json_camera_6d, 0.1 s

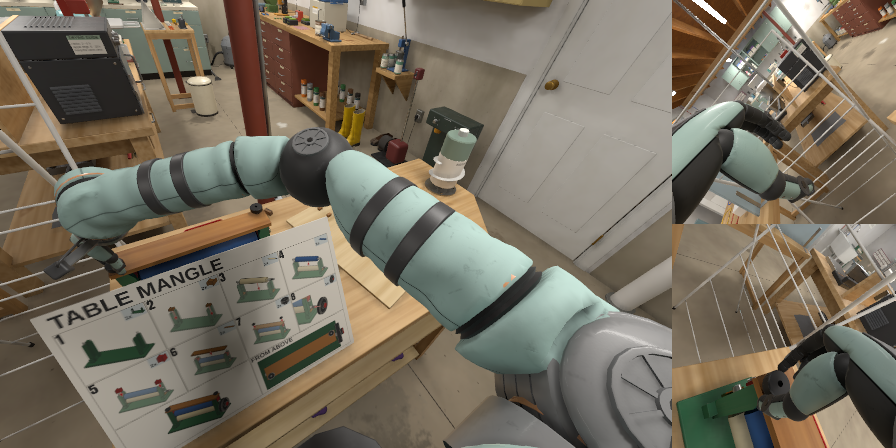R -408 74 475, -7 72 69, -90 -34 27, 20, tips 13 17 105, 13 61 105, 5 37 62. L -578 87 191, -27 42 87, 44 85 -27, 46, tips 12 -10 105, 17 -69 106, 3 -69 105. Base. Head -31 37. Camera 599, 8 -72 -69
{"right": {"position": [-0.408, 0.074, 0.475], "rotation": [-0.428, 0.608, -0.669, -0.901, -0.342, 0.266], "gripper": 0.020, "thumb": [0.013, 0.017, 0.105], "index": [0.013, 0.061, 0.105], "middle": [0.005, 0.037, 0.062]}, "left": {"position": [-0.578, 0.087, 0.191], "rotation": [0.856, -0.311, 0.413, 0.443, 0.854, -0.275], "gripper": 0.046, "thumb": [0.012, -0.010, 0.105], "index": [0.017, -0.069, 0.106], "middle": [0.003, -0.069, 0.105]}, "base": [0.000, 0.000, 0.000], "head": [-0.548, 0.649]}

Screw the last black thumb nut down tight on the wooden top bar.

{"right": {"position": [-0.409, 0.075, 0.474], "rotation": [-0.282, 0.652, -0.704, -0.957, -0.248, 0.153], "gripper": 0.020, "thumb": [0.013, 0.016, 0.105], "index": [0.012, 0.061, 0.106], "middle": [0.005, 0.037, 0.062]}, "left": {"position": [-0.578, 0.087, 0.191], "rotation": [0.856, -0.310, 0.414, 0.443, 0.853, -0.276], "gripper": 0.046, "thumb": [0.012, -0.010, 0.105], "index": [0.017, -0.069, 0.106], "middle": [0.003, -0.069, 0.105]}, "base": [0.000, 0.000, 0.000], "head": [-0.547, 0.649]}
